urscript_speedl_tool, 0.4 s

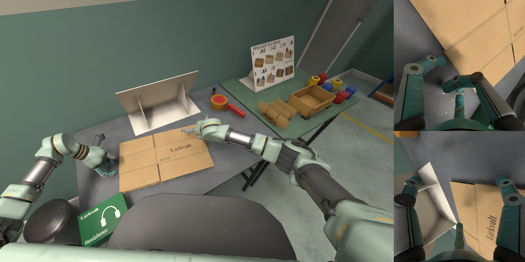R 11 622 528, -20 74 64, -44 51 -74, 142, tips 0 -82 146, 71 40 146, -70 41 147. L -377 663 350, 48 86 15, 82 -50 26, 51, tips 0 -23 111, 34 -19 146, -34 -19 146. Base. Head 3 50. Camera 687, 0 77 64, 100 0 0

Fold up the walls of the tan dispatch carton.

speedl(in_tool([-0.028, 0.016, -0.006, 0.00, 0.00, 0.00]), a=5) # right
rq_move(0) # right
set_thumb([0.000, 0.000, 0.000]) # right
set_index([-0.002, 0.008, 0.000]) # right
set_middle([0.000, 0.000, 0.000]) # right
speedl(in_tool([-0.001, 0.015, 0.007, -0.24, 0.00, 0.00]), a=5) # left
rq_move(157) # left
set_thumb([0.000, 0.000, 0.004]) # left
set_index([-0.001, -0.004, 0.000]) # left
set_middle([-0.005, -0.009, 0.000]) # left
set_base([0.000, 0.000, 0.000])
set_head([0.00, 0.00])
